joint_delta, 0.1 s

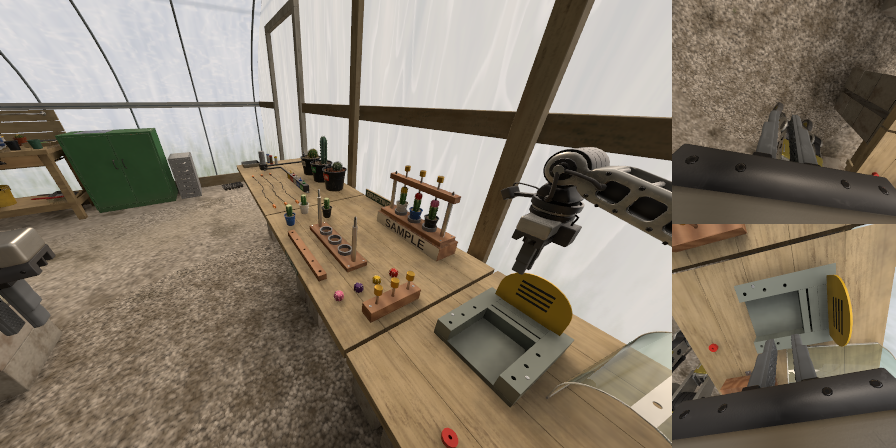R joints 71 73 -57 86 -97 104 -10, 431 -469 250, 0 0 -100, 35 -94 0, 20. L joints 131 71 -122 104 -76 94 50, 400 370 294, 0 0 -100, 34 -94 0, 14. Torso joints 472. Base. Head -10 29. Camera 129 -15 558, 86 -15 -49, -17 -99 0

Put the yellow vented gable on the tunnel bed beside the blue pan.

R496500498468492490467500 B500500500
